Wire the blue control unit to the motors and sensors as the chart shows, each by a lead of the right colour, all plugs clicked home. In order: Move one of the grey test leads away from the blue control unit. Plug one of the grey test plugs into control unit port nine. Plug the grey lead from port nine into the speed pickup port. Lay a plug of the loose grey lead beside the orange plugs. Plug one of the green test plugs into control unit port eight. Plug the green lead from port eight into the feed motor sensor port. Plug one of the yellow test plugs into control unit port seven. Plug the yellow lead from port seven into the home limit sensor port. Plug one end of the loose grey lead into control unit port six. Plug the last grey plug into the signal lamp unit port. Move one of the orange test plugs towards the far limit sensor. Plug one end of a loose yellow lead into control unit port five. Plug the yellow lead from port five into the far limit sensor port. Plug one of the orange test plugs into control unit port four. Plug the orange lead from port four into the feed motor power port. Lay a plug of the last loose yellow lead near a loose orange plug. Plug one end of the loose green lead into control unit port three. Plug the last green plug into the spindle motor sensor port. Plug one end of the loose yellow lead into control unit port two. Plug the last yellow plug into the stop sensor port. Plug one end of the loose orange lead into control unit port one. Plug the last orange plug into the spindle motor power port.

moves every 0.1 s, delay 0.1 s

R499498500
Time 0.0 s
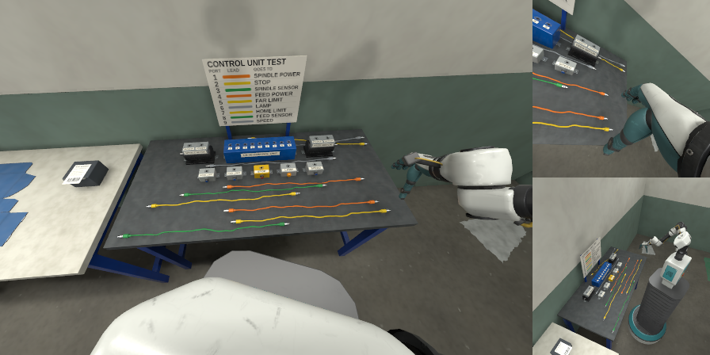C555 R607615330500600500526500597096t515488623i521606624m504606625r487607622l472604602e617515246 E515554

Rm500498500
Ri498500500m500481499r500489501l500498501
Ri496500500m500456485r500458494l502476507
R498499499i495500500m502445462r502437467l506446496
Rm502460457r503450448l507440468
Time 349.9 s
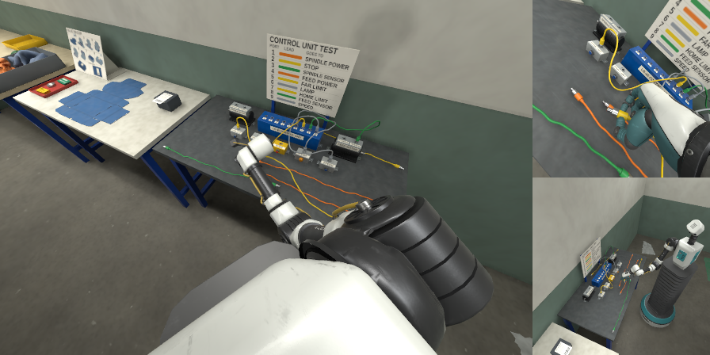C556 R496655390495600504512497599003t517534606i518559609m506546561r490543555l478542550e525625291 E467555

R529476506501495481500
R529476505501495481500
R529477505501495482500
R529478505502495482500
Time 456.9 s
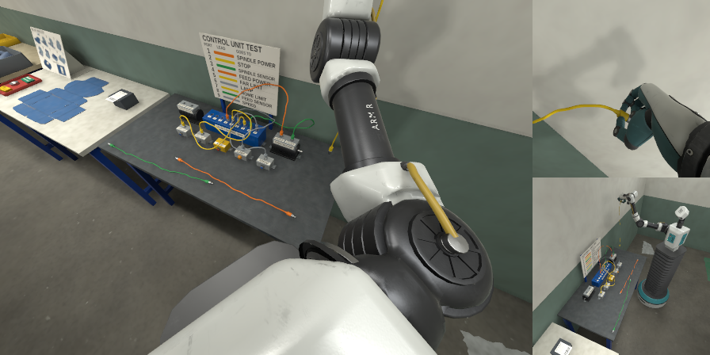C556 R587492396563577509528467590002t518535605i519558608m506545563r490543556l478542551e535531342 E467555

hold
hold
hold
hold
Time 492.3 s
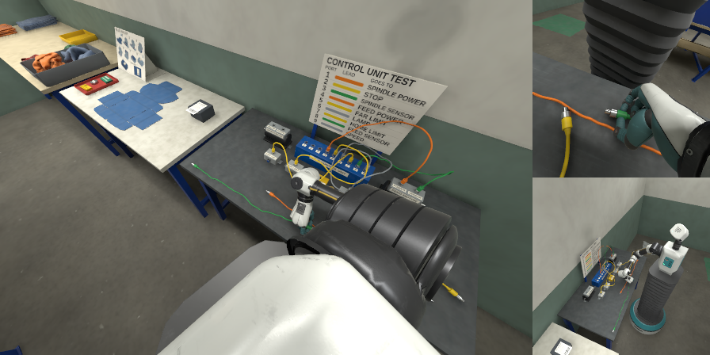C556 R545678311536591480441506420003t517534606i518559608m506545562r490543556l478542550e587607285 E461555

hold
hold
R495493502
R490488504
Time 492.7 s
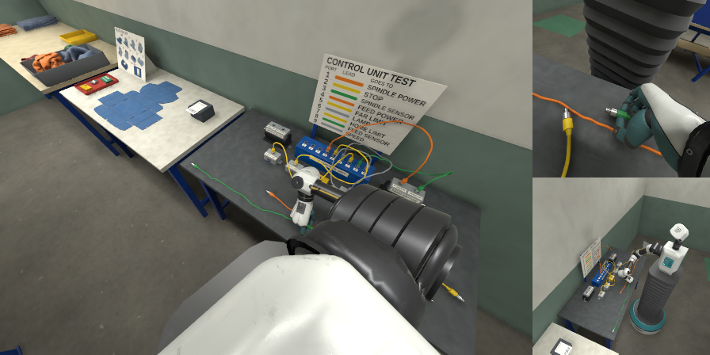C556 R545677311536591480441506420003t518534606i518559608m506545562r490543556l478542550e587607286 E461555

R487483507
R486481509501501499500
R489484513503504496500
R494489515505506494500
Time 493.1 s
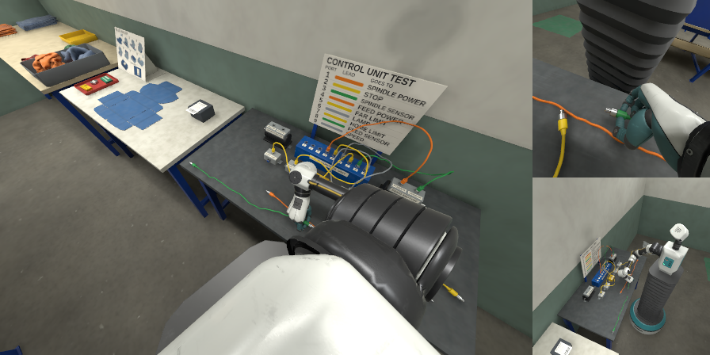C556 R541672314536591481440506420003t518534606i518559608m506545562r490543556l478542550e587606289 E461555

R499495519508508492500
R502498521511510490500
R504498520512511490500
R503496519512512490500
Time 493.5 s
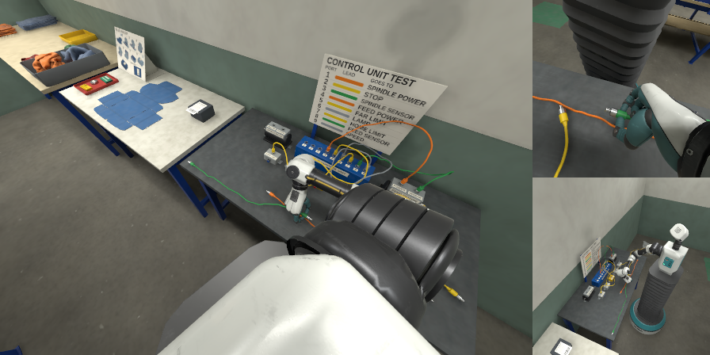C556 R541669322544589486433522429003t518534606i518559608m506545562r490543556l478542550e585606292 E461555

R503495518512512490500
R502493518512511490500
R501491517512511491500
R500490516513511491500
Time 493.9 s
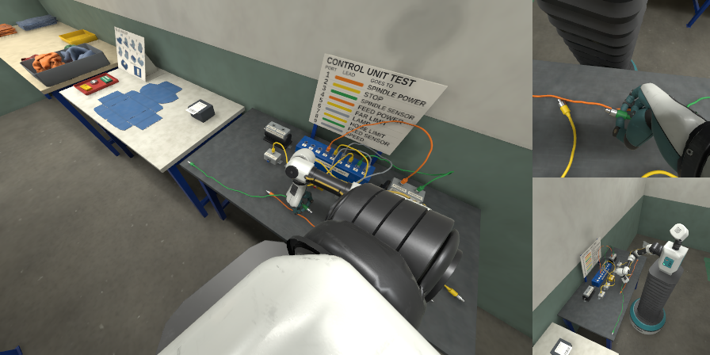C556 R543667330555583492427543447003t518534606i518559608m506545562r490543556l478542550e585606293 E461555

R501489515513512491500t500511495i502488493
R501487514513512492500
R500485514513511493500
R500485514513512493500
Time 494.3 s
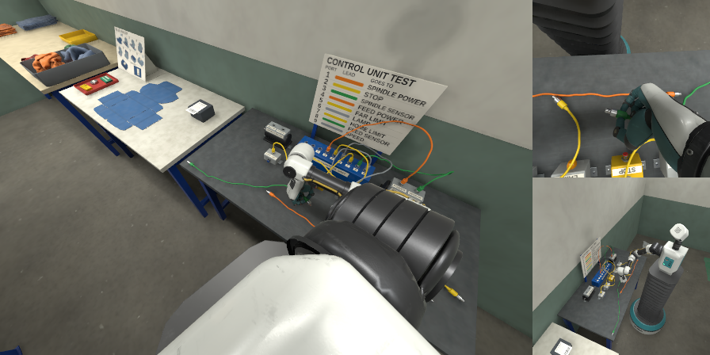C556 R544662338565576497426562472003t517534606i518558608m506545562r490543556l478542550e585606294 E461555

R500484513513512493500
R500483513514512493500
R499481513514511493500
R499480512514511494500
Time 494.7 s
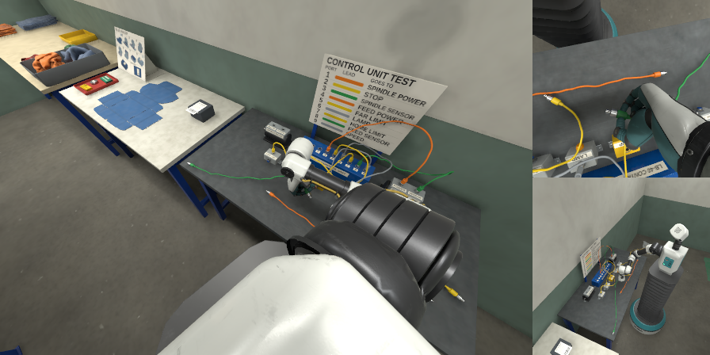C556 R545655344572570499430572499003t517534606i518558608m506545562r490543556l478542550e584607294 E461555

R500479512514511494500
R501479513515511494500
R501479514515511495500
R501479514515511495500t502512494i503487492m500500501
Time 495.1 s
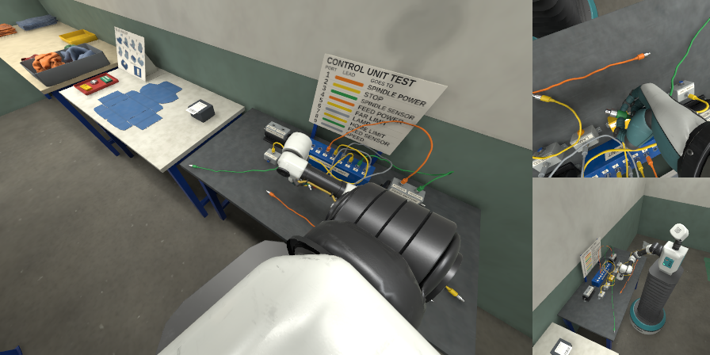C556 R546647350577564500438575525003t517534606i518558608m506545562r490543556l478542550e580610294 E461555

R501479514515511495500i503488492
R502478514516511496500i503487492
R503478515516510496500t502515493i502485491
R504478517516509496500t504518490i500484490
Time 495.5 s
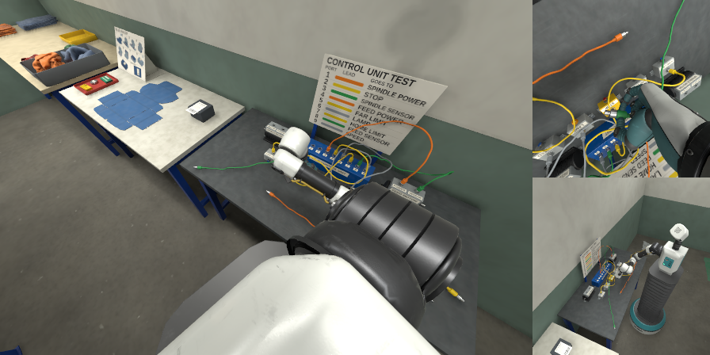C556 R547639355580559501448571548003t516534606i522558607m506545563r490543556l478542550e577612294 E461555

R504479518516509497500t504520488i503482488
R505479519517509497500t505522486i505480487
R507480521517509497500t505524485i505478485
R508480523517508497500t504522486i504479486
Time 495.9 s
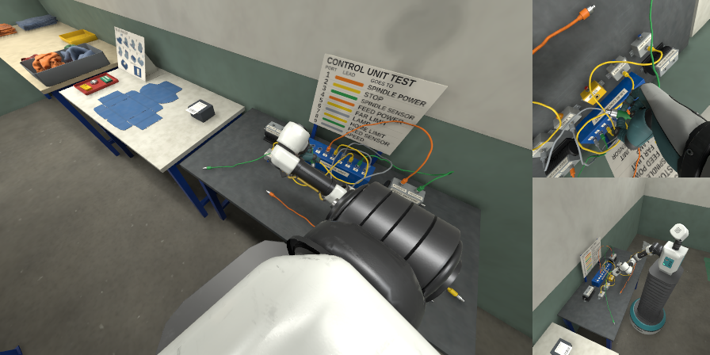C556 R550629364584555503460557572003t516534606i518558607m506545563r490543556l478542550e573613297 E461555

R509481524518508497500t504523486i505479486
R510482525518507498500
R512484528518507498500t503519489i503483489m500500499
R514486531518506498500t504518490i504483490
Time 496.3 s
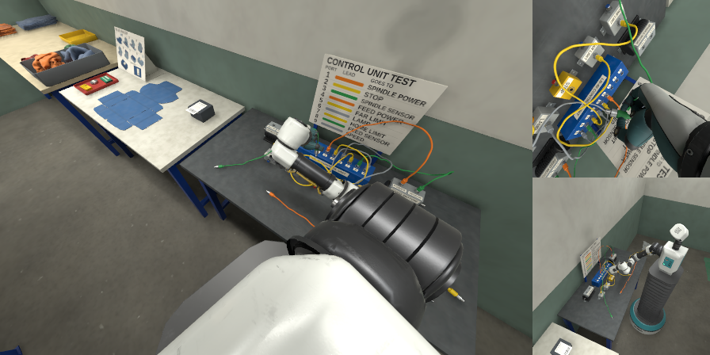C556 R555622375586551506471537588003t516534606i518558607m506545563r490543556l478542550e574611300 E461555

R516488534518505498500t504519489i504483489
R518489537519505498500t504521487i504480487
R520492540519505499500t504523485i505479485
R521496541518504499500t504524484i505478484
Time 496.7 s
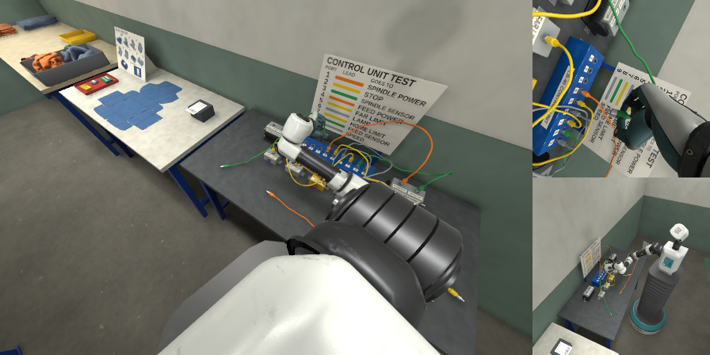C556 R562617388588546511480516597003t516534606i518558607m506545562r490543556l478542550e576608303 E461555

R520503538517503499500m500500501
R517513532514502499500
R510526520508500499500
R504537508504500499500
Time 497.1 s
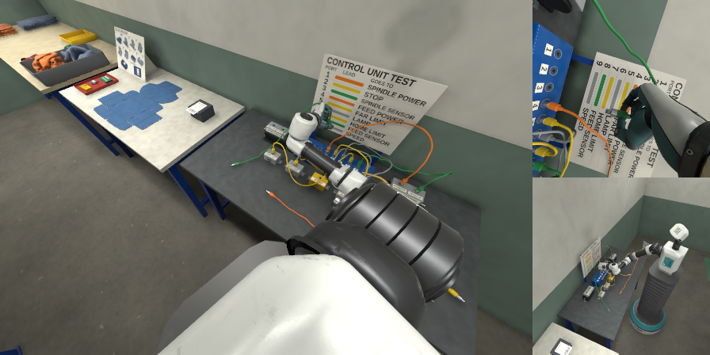C556 R572620405589542517485492599002t516535606i519558607m506545563r490543556l478542550e572609305 E461555

R500543501
R499544499t504521488i504480488m500500499
R499540499t503517491i503484491m500500498r499501499l500501499
R499533499t503512494i502488494
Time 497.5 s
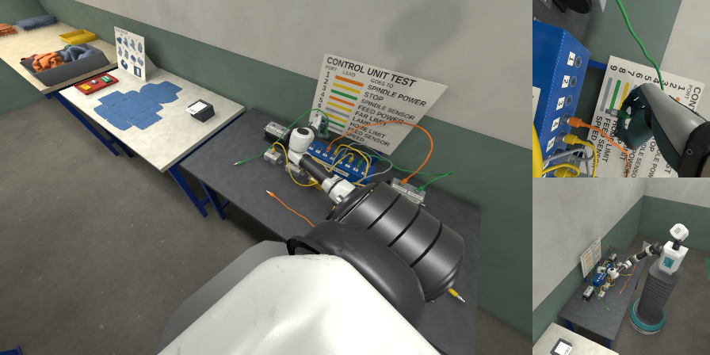C556 R572636406590540517486490598002t516535606i519558607m506545563r490543556l478542550e566614303 E461555

R500524499
R500517498m500500501l500499501
R499507499
R499501499500499501500
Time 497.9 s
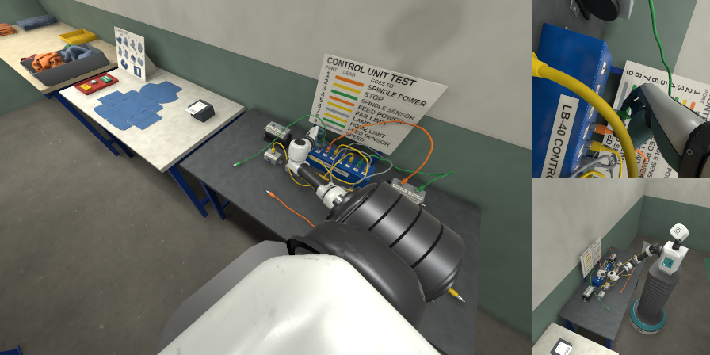C556 R572649406590540517485490598003t517534606i518558608m506545562r489544555l477542550e561617301 E461555

hold
hold
hold
hold
hold
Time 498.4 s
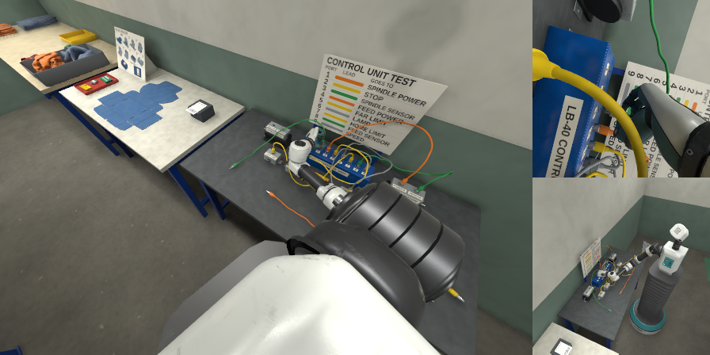C556 R572649406589541518485490598003t517534606i518558608m506545562r489544555l477542550e562617301 E461555

R500497498
hold
hold
hold
R499502500502501498500
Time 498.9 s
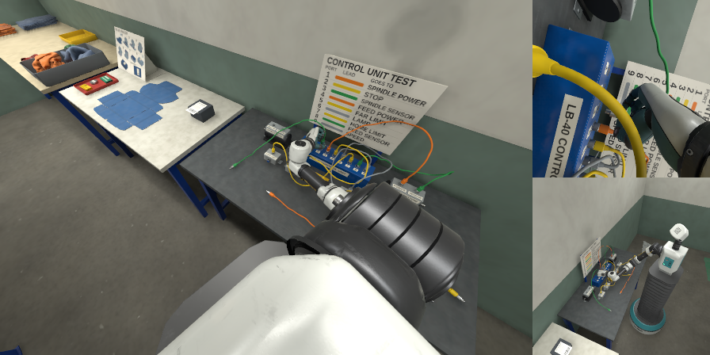C556 R572649406589541518485490598003t517534606i518558608m506545562r489544555l477542550e563617301 E461555

R499505500504501496500
R499506500504500497500
R499505500503499498500
R499504499
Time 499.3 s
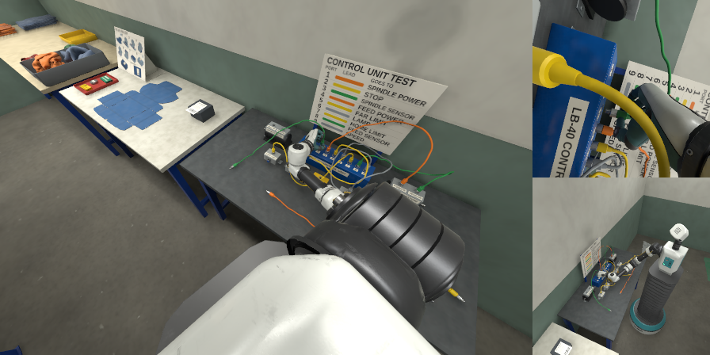C556 R573651407591537519485486598003t517534606i518558608m506545562r489544555l477542550e560618300 E461555

R499503499
R500502499
R500502499
Rr500499501l501500500
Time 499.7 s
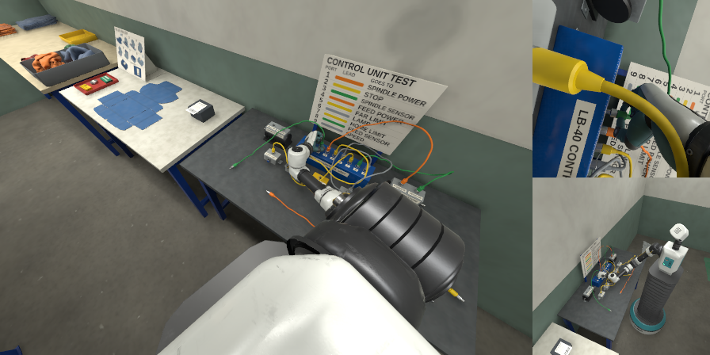C556 R572653407591536520484486598003t517534606i518558608m506545562r489544555l477542550e559619300 E461555

Rt503514493i503487492
Rt503516492i503485491
Rt504518490i504483489
Rt504522487i505480487
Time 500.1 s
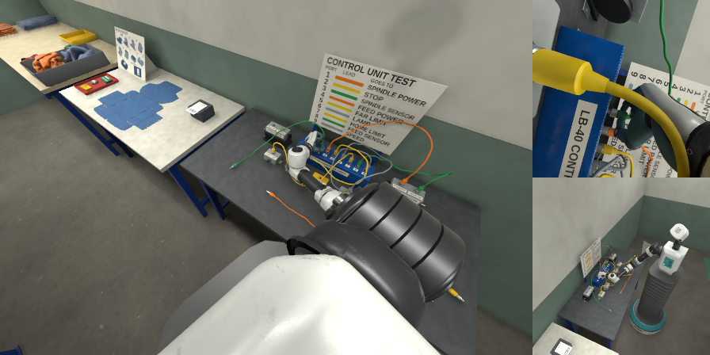C556 R573653407591536520484486598003t516534606i518558608m506545562r490543556l478542551e559619301 E461555

R499501500t504524485i505478485
R499502500501501500500t504525484i505477484
R499504499t505525484
R500506498502500500500
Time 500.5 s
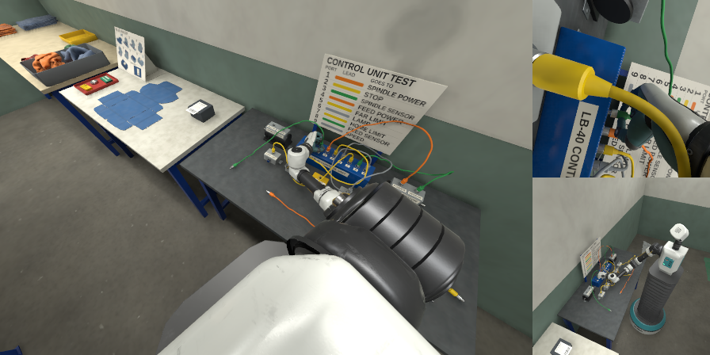C556 R572654407591536520485485598002t515535606i519558608m506545562r490543556l478542551e558619301 E461555

R500509498503500501500
R500511498503500501500
R500513498502500501500
R500514498502500500500
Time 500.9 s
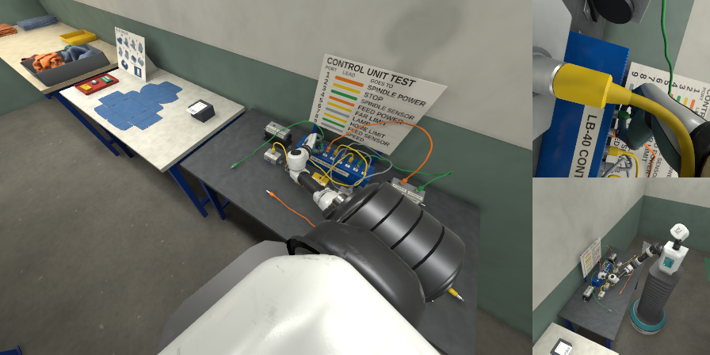C556 R573656408591536522485480597002t513535606i519558608m506545562r490543556l478542551e557619302 E461555

R500514498
R500512498
R500508498497500500500
R500504499496500500500
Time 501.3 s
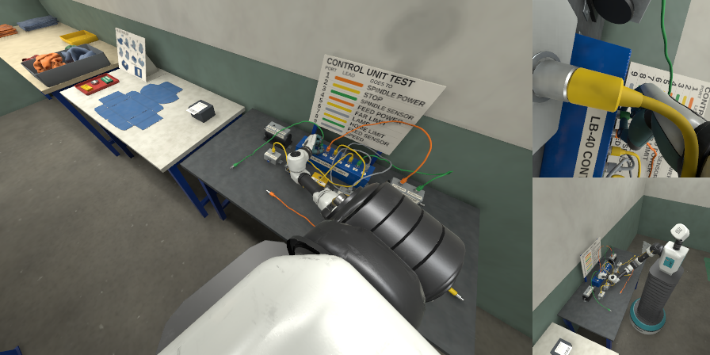C555 R573656408591536523485478596001t511536605i519558608m506545562r490543556l478542551e557619302 E461555

R500501499496500499500
R499498499496500498500
R499497499496500498500
R499496499497500499500
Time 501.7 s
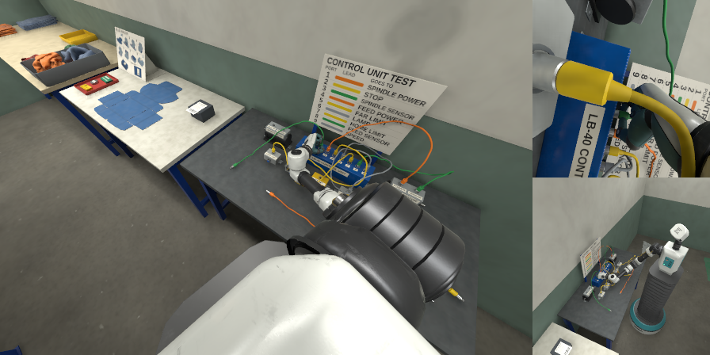C556 R572656407591536521484484597002t514535606i519558608m506545562r490543556l478542551e558619301 E461555

hold
Rt506522486i504479485
Rt505518490i503482489m500500499r500501499
Rt504514493i502486492r500501498l500501499
Rt503509495i501491495r500501499
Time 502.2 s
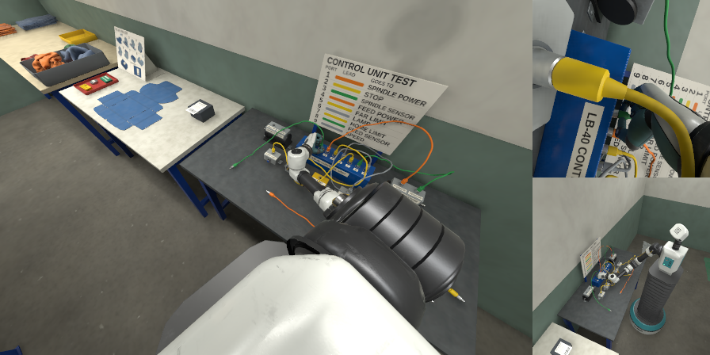C556 R572655406591537520484485598002t514535606i519558608m506545562r490543555l478542550e558619300 E461555

Rt501503498i500496498r500499500l501500500
R498499499t499499500i499500500m500500501r500499501l500499501
R493495498t500497501i500502500
R487491497t500499499i500500499
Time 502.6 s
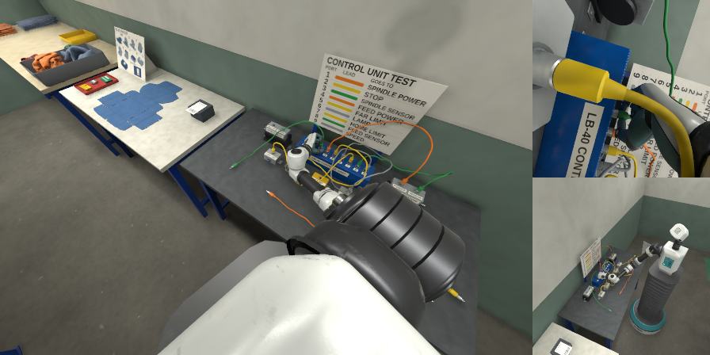C556 R572655406591536520484486598005t514533607i519560609m506545562r490543555l478542550e558619300 E461555

R481487495t500498499i500501499
R480483494t500491499i499509499m500499503r500499502l501499502
R483474496t499481506i497521504m500499506r500498506l501499503
R489466497t499481512i497523512r500500505l501498506
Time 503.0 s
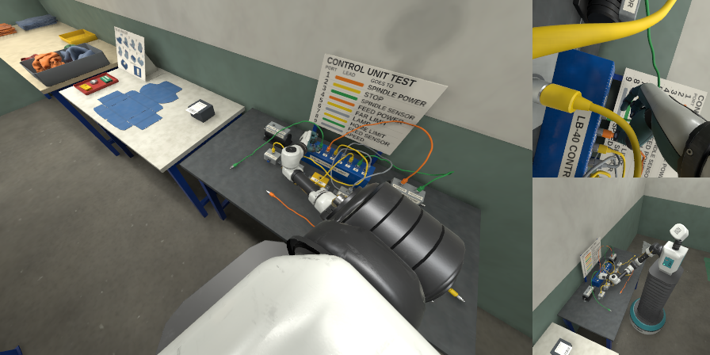C556 R564648405591537520484485598019t514523607i518570609m506544565r490541558l478541552e556620299 E461555

R495459498t500484512m500500506r500499503
R499455499t499492507i499507506m500500506r500500502l500500503
R499452499t501496503m500499505r500500502l501500502
R498453499500500500500r500500503
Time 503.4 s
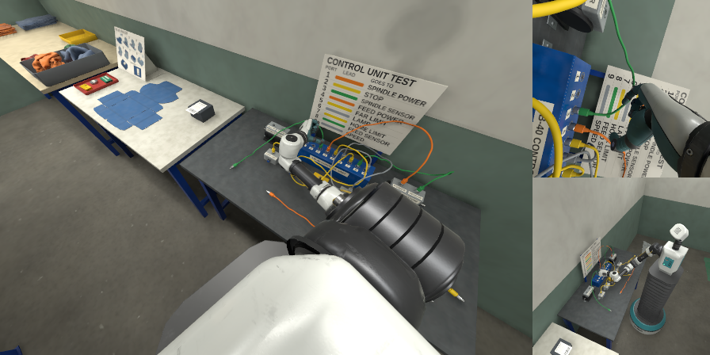C556 R563633405591537520484485598042t513508619i516585620m506544572r490541562l478540557e559618301 E461555

R494460496498499503500i499501500l501500502
R490471492496498506500m500500501r500500502
R485483488494497510500r500500502l500500501
R481494485491495513500r500499501
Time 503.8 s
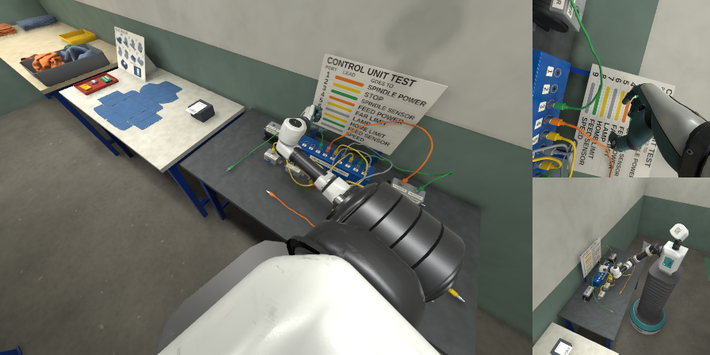C556 R559618402587545521482489598043t515507620i515586620m506543574r490541565l479539559e565614304 E461555

R479500483490494515500r500499501
R478503482490494515500
R478505482490495516500
R478507483490495516500
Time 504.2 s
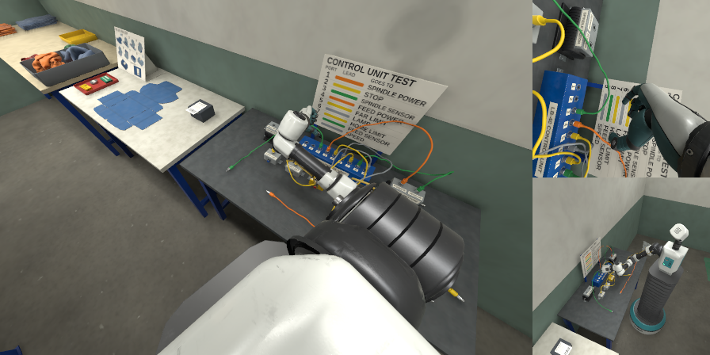C556 R551620396574564520476497597043t515507620i515586620m506543574r490540566l478539559e569612304 E461555

R479508484490494516500
R479510484490494516500
R479511483490494516500
R479513484490494516500
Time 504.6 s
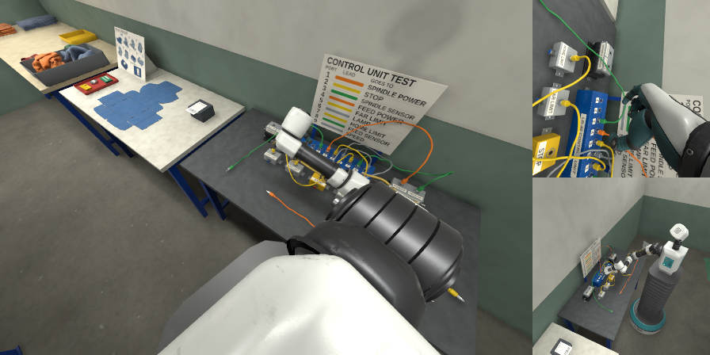C556 R540626388553583515466505594043t515507620i515586620m506543574r490540566l478539559e578605305 E461555

R479514484490494516500
R478514484490494516500
R478515484490494516500
R478516485489494516500
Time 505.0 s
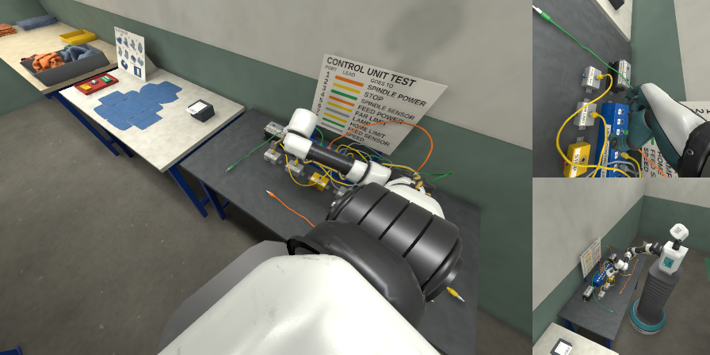C556 R532632382535594507457509590043t515507620i515586620m506543574r490540566l478539559e587596306 E461555

R478516485489494516500
R478517485490494516500
R478517485491494516500
R478517486490494516500
